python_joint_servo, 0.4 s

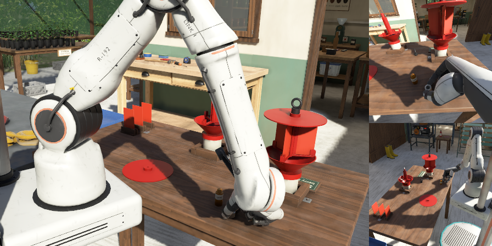R joints 55 33 125 52 65 -119, 433 -163 880, 0 62 -79, 100 0 0, 7, tips 22 45 177, 22 86 179, 9 62 106, -14 57 94, -30 56 84. Torso joints 577. Base. Camera -193 -709 1392, 60 74 -31, 78 -62 4
arm.servo_j([0.953, 0.580, 2.185, 0.913, 1.134, -2.072])
arm.gripper.move(0.007)
arm.move_thumb(0.022, 0.045, 0.177)
arm.move_index(0.022, 0.086, 0.179)
arm.move_middle(0.009, 0.062, 0.106)
arm.move_ring(-0.014, 0.057, 0.094)
arm.move_little(-0.030, 0.056, 0.084)
torso.move(0.577)
base.move(0.000, 0.000, 0.000)

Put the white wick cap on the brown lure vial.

arm.servo_j([0.952, 0.524, 2.200, 0.885, 1.147, -2.033])
arm.gripper.move(0.000)
arm.move_thumb(0.023, 0.056, 0.173)
arm.move_index(0.024, 0.074, 0.175)
arm.move_middle(0.009, 0.061, 0.097)
arm.move_ring(-0.014, 0.057, 0.087)
arm.move_little(-0.029, 0.057, 0.078)
